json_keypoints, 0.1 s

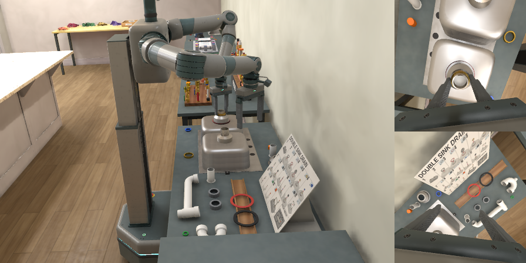R 504 -410 359, 0 0 -100, -78 -63 0, 119. L 415 168 182, -1 0 -100, -93 -37 1, 56. Base. Camera 275 -1852 984, -1 91 -42, 100 -1 -4
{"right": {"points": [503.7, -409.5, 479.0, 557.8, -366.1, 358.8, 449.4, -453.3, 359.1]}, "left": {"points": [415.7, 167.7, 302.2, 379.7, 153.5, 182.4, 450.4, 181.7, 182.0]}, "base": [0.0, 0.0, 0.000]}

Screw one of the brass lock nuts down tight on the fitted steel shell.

{"right": {"points": [503.7, -409.4, 478.9, 557.9, -366.0, 358.8, 449.5, -453.3, 359.1]}, "left": {"points": [416.0, 167.2, 301.8, 374.9, 151.1, 182.1, 455.8, 183.3, 181.6]}}
